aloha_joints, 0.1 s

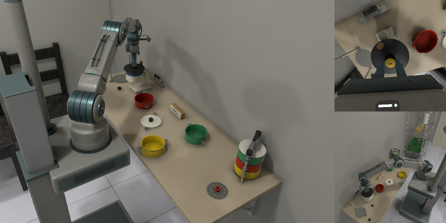R joints -46 60 2 50 -2 71 65, 526 507 185, -1 0 -100, -28 -96 1, 27. Torso joints 583. Base. Camera -207 -902 957, 47 67 -58, 83 -55 4
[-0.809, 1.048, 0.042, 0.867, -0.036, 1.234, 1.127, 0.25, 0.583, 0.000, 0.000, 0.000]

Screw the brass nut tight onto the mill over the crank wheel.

[-0.849, 1.049, -0.050, 0.863, 0.039, 1.234, 1.549, 0.16, 0.583, 0.000, 0.000, 0.000]
